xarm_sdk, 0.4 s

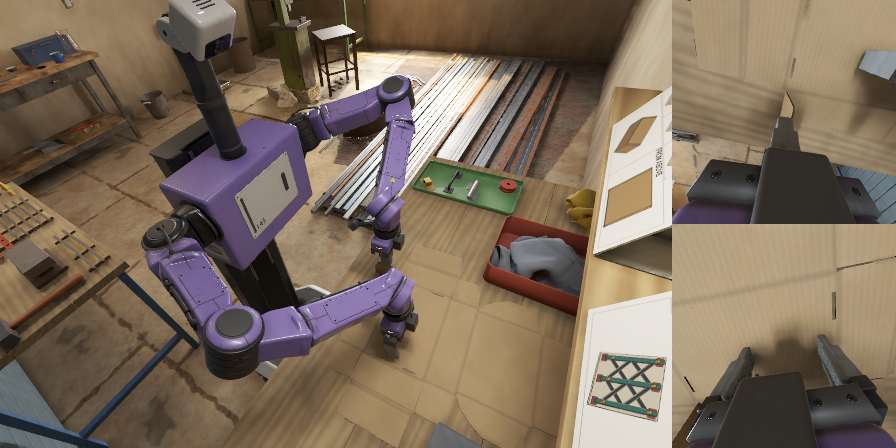R 520 -70 16, 10 0 -100, 4 -100 0, 91. L 409 91 86, 0 0 -100, 5 -100 0, 0. Base. Camera 649 -418 815, -44 56 -71, 85 51 -13
right.set_servo_cartesian([519.7, -69.8, 15.9, -180.0, -5.5, 2.2])
right.set_gripper_position(822)
left.set_servo_cartesian([408.6, 91.0, 85.9, -179.8, -0.1, 2.6])
left.set_gripper_position(0)
base.move(0.0, 0.0, 0.0)

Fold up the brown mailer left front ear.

right.set_servo_cartesian([519.9, -69.7, 3.7, -179.6, -5.1, 2.2])
right.set_gripper_position(823)
left.set_servo_cartesian([413.8, 37.9, 32.2, -179.9, 0.0, 2.4])
